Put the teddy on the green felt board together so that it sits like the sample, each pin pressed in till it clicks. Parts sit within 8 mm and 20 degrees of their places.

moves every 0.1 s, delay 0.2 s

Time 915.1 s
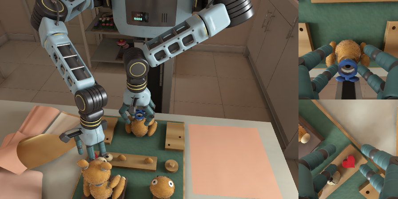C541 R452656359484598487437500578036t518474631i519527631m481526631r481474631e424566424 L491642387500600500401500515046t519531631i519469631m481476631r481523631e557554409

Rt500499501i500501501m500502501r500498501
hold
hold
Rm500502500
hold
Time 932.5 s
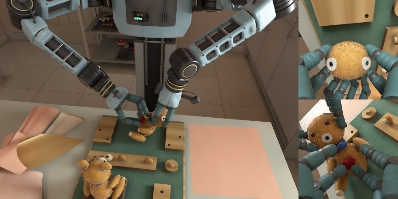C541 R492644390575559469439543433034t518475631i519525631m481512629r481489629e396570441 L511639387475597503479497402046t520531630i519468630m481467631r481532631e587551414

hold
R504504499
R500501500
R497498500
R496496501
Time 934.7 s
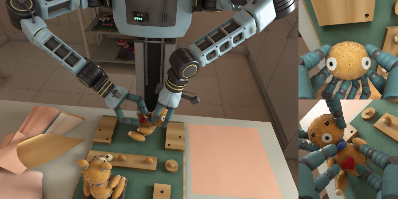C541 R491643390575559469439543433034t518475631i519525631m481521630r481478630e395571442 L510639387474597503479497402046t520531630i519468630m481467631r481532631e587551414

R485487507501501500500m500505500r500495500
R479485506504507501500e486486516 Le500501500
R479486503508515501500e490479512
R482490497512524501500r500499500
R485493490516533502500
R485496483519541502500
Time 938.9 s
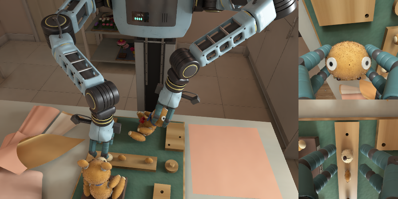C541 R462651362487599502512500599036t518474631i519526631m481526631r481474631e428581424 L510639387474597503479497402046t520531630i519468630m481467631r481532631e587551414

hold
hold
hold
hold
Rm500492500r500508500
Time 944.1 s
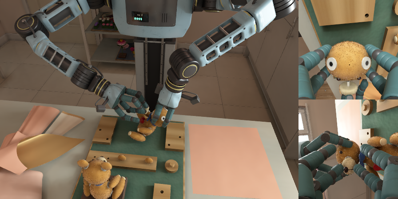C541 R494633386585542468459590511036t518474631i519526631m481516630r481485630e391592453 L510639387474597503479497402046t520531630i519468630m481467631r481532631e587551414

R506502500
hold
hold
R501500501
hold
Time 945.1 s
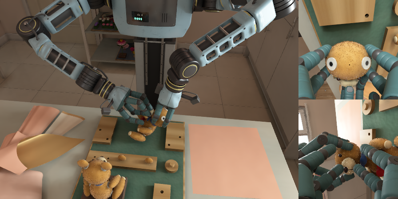C541 R497635385585542468459590511036t518474631i519526631m481516630r481485630e393593451 L510639387474597503479497402047t520531630i519468630m481467631r481532631e587551414

R514506499
R511504500
R504501501
R497498502
R494497503
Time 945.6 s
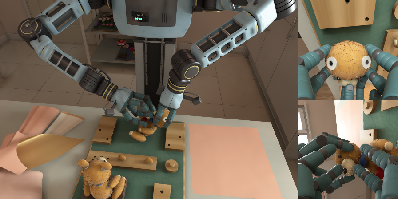C541 R499636385585543469458590511036t518474631i519526631m481515629r481484630e395594449 L512640387475597503479498402047t520531630i519468630m481467631r481532631e587551414

R493496503
hold
R497498502
hold
hold
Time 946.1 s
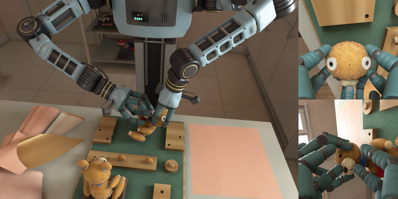C541 R497635385585543469459590511036t518474631i519526631m481516630r481484630e394593450 L510639387474597503479497402046t520531630i519468630m481467631r481532631e587551414

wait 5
Rm500508500r500495500
Rm500507499r500492500
hold
Rm500504500r500495500
Rm500500501r500501500
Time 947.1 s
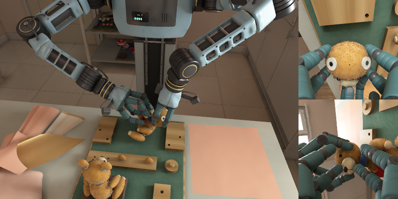C541 R497635385585542468459590511036t518474631i519526631m481519630r481481630e393593451 L510639387474597503479497402046t520531630i519468630m481467631r481532631e586551414

Rm500498501
Rr500503501
Rm500498501
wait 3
R491494505t500506500i500495500m500499500r500501500
R481490508
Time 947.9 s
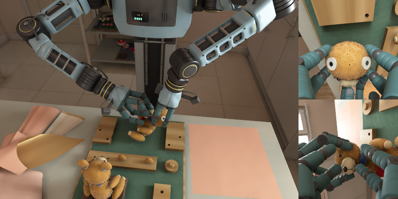C541 R497635385585542468459590511036t518474631i519526631m481520631r481480631e393593451 L510639387474597503479497402046t520531630i519468630m481467631r481532631e587551414

R470487508504504502500t500506500i500495500
R465487505509509505500t500502499i500497499m500497499r500503499 L500498502
R465492496517518509500t500501500i500497500m500499500r500501500 L500491502499502500500
R468498486524527514500i500498500 L500484503498505499500
R470502478529533517500m500501500r500499500e504461480 L496484504495513497500
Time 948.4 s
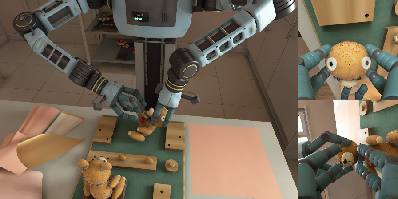C541 R489632387583545467458589515025t518480631i519521631m481519631r481481631e389589455 L510639387474597503479497402046t520531630i519468630m481467631r481532631e587551414

R471503473531537518500 L491488504492521494500
R469504471531539519500 L486492504488528492500
R470504471531539520500 L484495504486532491500
R470504471532539520500 L483496505485535490500
R471504471532538520500 L483496506485535490500
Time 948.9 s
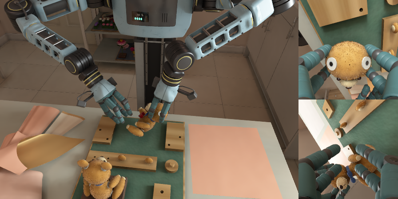C541 R477633379556573461457566562022t518481631i519519631m481519631r481481631e389576450 L508635388480598500461492408046t520531630i519468630m481467631r481532631e584548414

R473505471532538520500 L483496505485536490500
R477507472532537519500 L483496505486536490500
R494516473530534518500 L483496505486536490500
R513525475525529515500 L483496506485536491500e473488502
R530530482517520510500 L483496506485536491500e474489503
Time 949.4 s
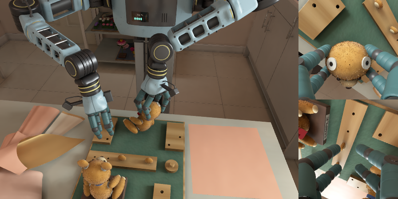C541 R464636368517596479487523596022t518481631i519519631m481519631r481481631e403571435 L502633389490599488422485439046t520531630i519468630m481467631r481532631e573544412

R536528490509511506500 L484496506485536491500
R529520497 L484496506486535491500
R518511500 L484498506486533491500
L487505505489526493500
L491512503492518495500
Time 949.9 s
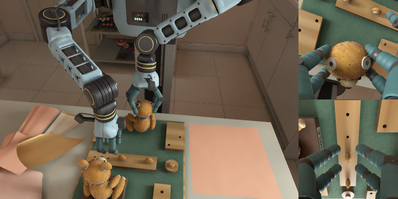C541 R471646361500600500512500599022t518481631i519519631m481519631r481481631e428575423 L495632391493596472402489486046t520531630i519468630m481467631r481532631e564540413

L495512502496510497500
L498508502
hold
R501499502
hold
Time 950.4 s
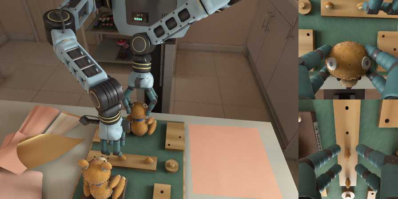C541 R473647360500600500512500599022t518481631i519519631m481519631r481481631e430576423 L491635391492593464401496512046t520531630i519468630m481467631r481532631e558540413

hold
R499512500 Lt499481495i500529491m500529491r500471491
R499524499 Lt500494499i500510498m500510498r500490498
R499531500 Lt500501500i500499500m500499500r500501500
R500528500 Lt500503500i500497500m500497500r500503500
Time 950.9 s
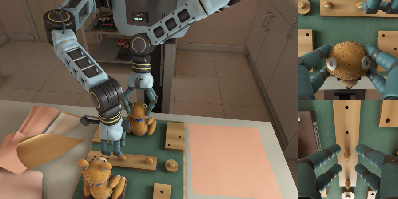C541 R473649360500600500512500599022t518481631i519519631m481519631r481481631e431576423 L491635392492593464401496512047t520531630i519468630m481467631r481532631e558540413

R500518501 Lt500505500i500495500m500495500r500504500
Lt499510500i500490500m500491500r500509500
Lt499510500i500490500m500490500r500510500
L501500501t499506500i500494500m500495500r500506500
Lm500499500
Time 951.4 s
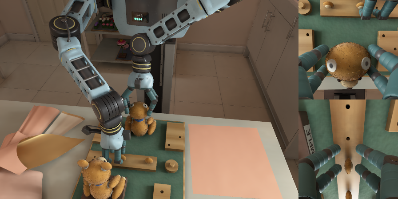C541 R473657360500600500512500599022t518481631i519519631m481519631r481481631e433581423 L491635392492593464401496512062t520539630i519461631m481460631r481539631e558540413

hold
Rm500493501r500507501 Li500501500r500499500
Rm500486495r500514495
Rm500486495r500514495
Rm500486495r500514495
Rm500487494r500513494
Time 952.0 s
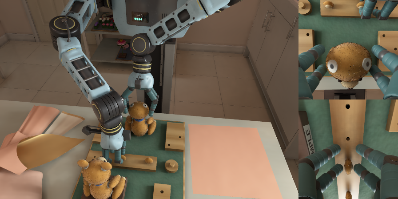C541 R473658360500600500512500599022t518481631i519519631m481514631r481486631e433581423 L491636392492593464401496512070t519543630i519457631m481457631r481543631e558540413

hold
hold
hold
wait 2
L501486506t500487500i500513500m500512500r500487500
L503473510
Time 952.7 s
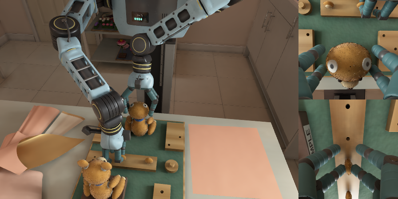C541 R473658360500600500512500599022t518481631i519519631m481511629r481489629e433581423 L491636392492593464401496512069t519543630i519457631m481457631r481543631e558540413

R500493501 L507460512501494501500t500487500i500513500m500512500r500488500
R500487502 L512457508503486502500t500488500i500512500m500512500r500488500
R500481501 L518466497506474504500t500489500i500512500m500512500r500488500e519486508
R500479502500500499500 L523478485509463505500t500493500i500507500m500509500r500492500
R498473507500501495500 L527488476511456506500t500491498i500514496m500515496r500485496
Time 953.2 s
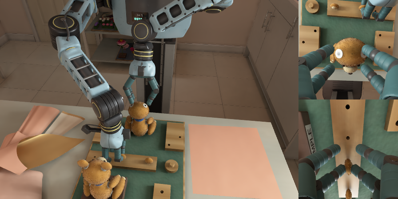C541 R473656360500600500512500599022t518481631i519519631m481511629r481489629e433581423 L493626394493593464400495507041t519528631i519471631m481469631r481530631e562535416

R496467515500501490500 L528493472511452506500t500497500i500503500m500504500r500496500
R492458527499502481500 L529495471511451507500t500494498i500510497m500511497r500490497
R488450539499503473500e424486532 L529494471511450507500t500487495i500520492m500520492r500481492
R485444548498504467500 L529494471511450507500t500498500i500503500m500504500r500497500
R487443554498504465500 L529495470511450507500t500505503i500493503m500493503r500508503
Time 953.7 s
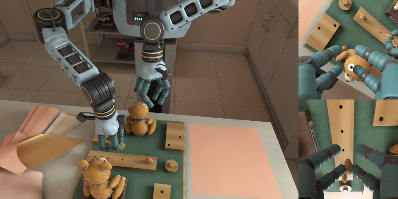C541 R472644364512599499513500599022t518481631i519519631m481511629r481489629e423576425 L504620385503597478416490446015t519516629i519485629m481485629r481515629e570535416

R495450558499503467500 L527500467511450507500
R505461560499502471500 L523507464511452506500r500509503
R515476554500501479500 L509525460509461505500e485527486
R519489544501501487500 L493543458506471504500e468537482
R516496529 L478557459503483502500m500499500
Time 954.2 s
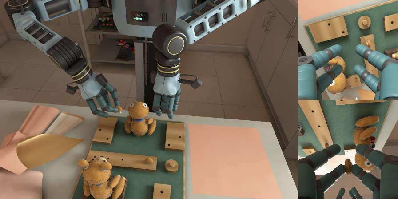C541 R470625385551586494517497598022t518481631i519519631m481511629r481489629e393574444 L514620372502600496469497405020t519519631i519482631m481482631r481518631e575540414

L471563464
R505500507 L474559474
L481550484
L489534493
hold
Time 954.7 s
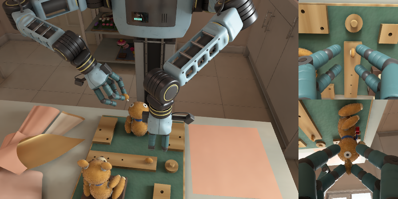C541 R475623394558581494517495598022t518481631i519519631m481511629r481489629e388575451 L508639359501600502489502401021t519519631i519482631m481481631r481519631e560557408

hold
hold
hold
hold
hold
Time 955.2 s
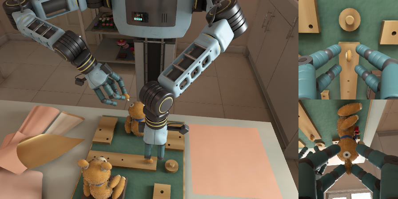C541 R475623394558581495517494598022t518481631i519519631m481511629r481489629e388575451 L505648357500600500488500401021t519519631i519482631m481481631r481519631e555564407

hold
hold
R501500500
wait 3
L501512500
L501524499
L501530499
R501499501 L501527500e495525501
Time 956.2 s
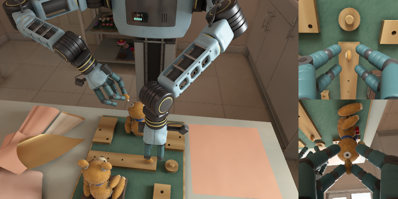C541 R475624394558581495517494598022t518481631i519519631m481511629r481489629e389575451 L505648357500600500488500401021t519519631i519482631m481481631r481519631e555564407

L501518501
hold
hold
hold
hold
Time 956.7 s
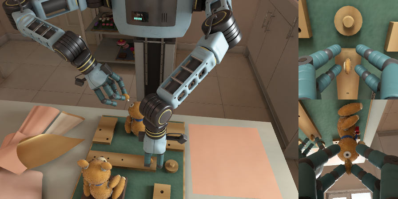C541 R475623394558581495517494598022t518481631i519519631m481511629r481489629e389575451 L505657356500600500488500401021t519519631i519482631m481481631r481519631e553571407

Lm500508500r500492500
Lm500514495r500486495
Lm500514495r500486495
Lm500513494r500486494
Lm500513494r500487494
hold
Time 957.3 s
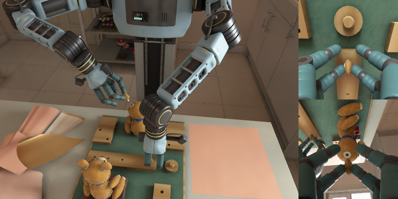C541 R475623394558581495517494598022t518481631i519519631m481511629r481489629e389575451 L505658356500600500488500401021t519519631i519482631m481489629r481511629e553572407

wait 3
L501493501
L501487501
L501482501
L502479502500500501500
L504473507500500505500
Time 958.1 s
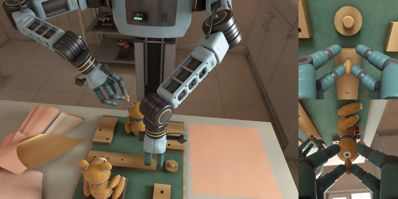C541 R475623394558581495517494598022t518481631i519519631m481511629r481489629e389575451 L505657356500600500488500401021t519519631i519482631m481489629r481511629e554571407

L507466513501501510500
L513458525501502519500
L518450535502503527500
L520445544503504533500
L520443550503504536500
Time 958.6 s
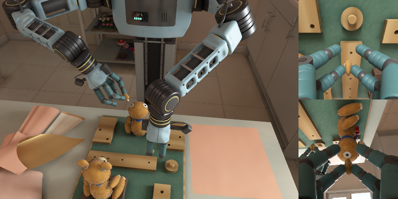C541 R475623394558581495517494598022t518481631i519519631m481511629r481489629e388575451 L506646359492600500487499401021t519519631i519482631m481489629r481511629e564563407

L513450556503504534500
L505460560503504529500
L496475555502503520500e543504527
L490488546502502513500e523503516
L490497531e509500507
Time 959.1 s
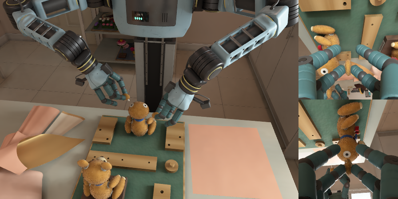C541 R475623394558581495517494598022t518481631i519519631m481511629r481489629e388575451 L511626378451587503484495401021t519519631i519482631m481489629r481511629e599558418

hold
hold
hold
hold
hold
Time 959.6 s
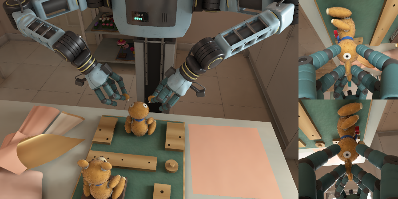C541 R475623394558581495517494598022t518481631i519519631m481511629r481489629e389575450 L508624389442581505483494402021t519519631i519482631m481489629r481511629e605558423

R502505499500498499500 L497504503500498499500
R503510498499496499500 L493508504500497499500
R505513497 L491510504499497499500
R506512498 L491510504
R506510499500499500500 L493509503
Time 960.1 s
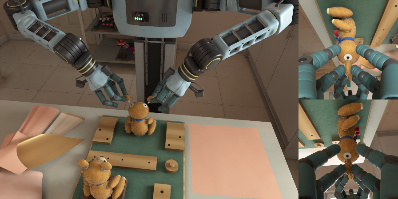C541 R476625393559581496515494599022t518481631i519519631m481511629r481489629e389575450 L507625390442582505485495401021t519519631i519482631m481489629r481511629e604558422

R506508501 L495508503
L497505501
R502503501
L499501501
hold
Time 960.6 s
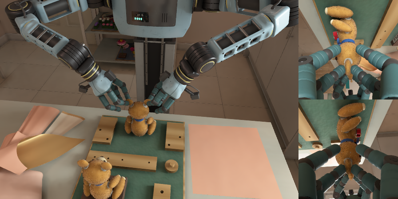C541 R478629393559581497513494599022t518481631i519519631m481511629r481489629e391577448 L505628391443582503486494401021t519519631i519482631m481489629r481511629e602558420

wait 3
R503503501 L498503501
R505506501 L495506501
R507509501 L493509502
R508511501 L493510501
hold
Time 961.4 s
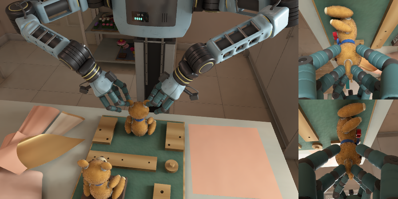C541 R478629393559581497513494599022t518481631i519519631m481510629r481489629e391578448 L504629391443582503486494401021t519519631i519482631m481489629r481511629e601559420

L495508500
R503504500 L498503500
R500500500 L501499500
R498497501 L503495500
R497495501 L504494500
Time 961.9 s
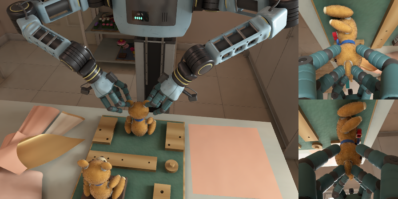C541 R479630393560580496514495599022t518481631i519519631m481510628r481489628e391578447 L503630391442581503486494401021t519519631i519482631m481489628r481511628e600560419

R498496502 L503495501
R500498502 L501497501
L501499502
hold
hold
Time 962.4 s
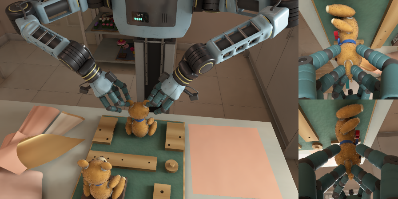C541 R478629393559581497513494599022t518481631i519519631m481511629r481489629e391578448 L504629390442582503486494401021t519519631i519482631m481489629r481511629e601559420

hold
hold
hold
hold
Rm500491496r500509496 Lm500510496r500491496
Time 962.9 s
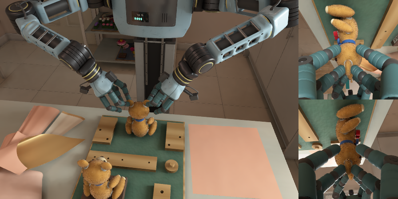C541 R478630393559581497513494599022t518481631i519519631m481511629r481489629e391578448 L504629390443582503486494401021t519519631i519482631m481489629r481511629e601559420

Rm500497499r500503499 Lm500503499r500497499
Rt500499500i500501500m500501500r500499500 Lt500501500i500499500m500499500r500501500
Rt500496500i500504500m500503500r500497500 Lt500504500i500496500m500497500r500503500
Rt500494500i500506500m500505500r500495500 Lt500506500i500494500m500495500r500505500
R500499501t500492500i500508500m500514501r500486501 Lt500509500i500492500m500486501r500515501
hold
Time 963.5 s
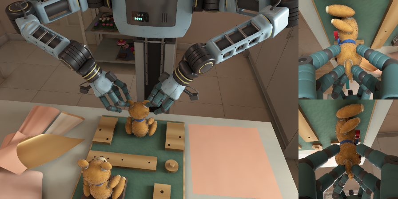C541 R478629393559581497513494599024t518480631i519520631m481513629r481487629e391578448 L504629390443582503486494401023t519520631i519481631m481487630r481513629e601559420

Rm500511502 Lt500504500m500489501r500511501
Rm500506501r500494501 Li500498500
hold
Li500499500
Rm500501500 L500499501
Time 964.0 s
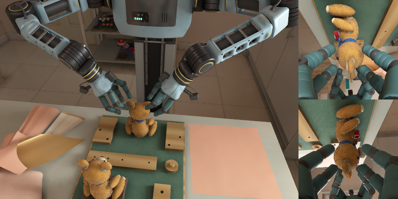C541 R478629393559581497513494599040t518472632i519527631m481526631r481475630e391578448 L504629390443582503486494401039t519528631i519473631m481474631r481526630e601559420

R498498501 L502497501
R493490502 L507489501
R485479502 L515479500
R475465503 L525464500
R468454503 L532453499
R466451503 L534451499
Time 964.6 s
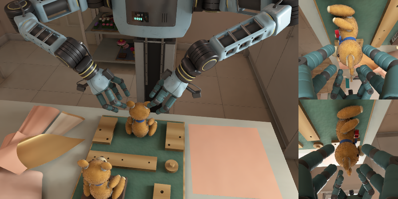C541 R475626393559581497514494599040t518472632i519528631m481528631r481473631e390577449 L507625390443582503486494401040t519528631i519472631m481473631r481527631e603558421

R469456503e489483516 L531456500
R479469502 L521470500
R488483502 L512483500
hold
hold
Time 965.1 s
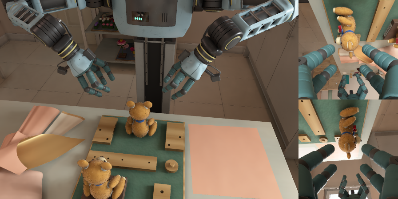C541 R464610394559581496514495599040t518472632i519528631m481528631r481473631e385571456 L518609390442582503486494401040t519528631i519472631m481473631r481527631e612556430

hold
R500499501
hold
hold
hold
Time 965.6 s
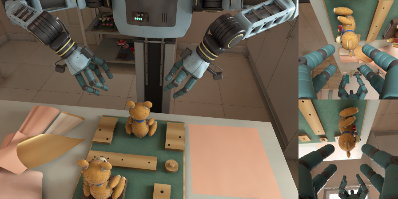C541 R463609394559581497513494599040t518472632i519528631m481528631r481473631e385570456 L518608390443582503486494401040t519528631i519472631m481473631r481527631e613556431

hold
hold
hold
hold
hold
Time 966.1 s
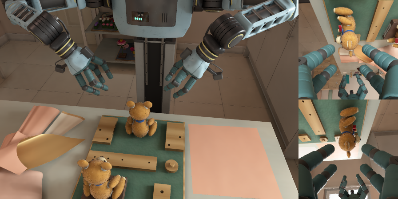C541 R463609393559581497513494599040t518472632i519528631m481528631r481473631e385570456 L518608390443582503486494401040t519528631i519472631m481473631r481527631e613556431

done
